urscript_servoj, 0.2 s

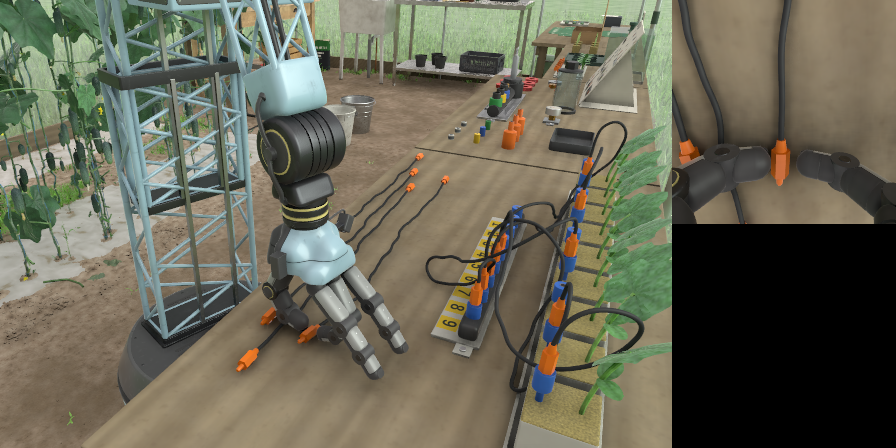R joints 28 71 12 90 -29 19 -8, 716 -228 9, 5 1 -100, 98 19 5, 20, tips 0 -23 157, 30 124 157, 0 20 160, -30 124 157. Torso joints 754. Base. Camera 1195 -618 495, -66 60 -45, 67 74 1
servoj([0.4923, 1.2367, 0.2010, 1.5711, -0.5086, 0.3351, -0.1427])
rq_move(222)
set_thumb([0.000, -0.023, 0.157])
set_index([0.030, 0.124, 0.157])
set_middle([0.000, 0.020, 0.160])
set_ring([-0.030, 0.124, 0.157])
set_torso([0.754])
set_base([0.000, 0.000, 0.0000])

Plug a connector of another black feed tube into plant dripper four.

servoj([0.4913, 1.2386, 0.1999, 1.5704, -0.5088, 0.3327, -0.1420])
rq_move(233)
set_thumb([0.000, -0.020, 0.157])
set_middle([0.000, 0.015, 0.160])
set_base([0.000, 0.000, -0.0001])
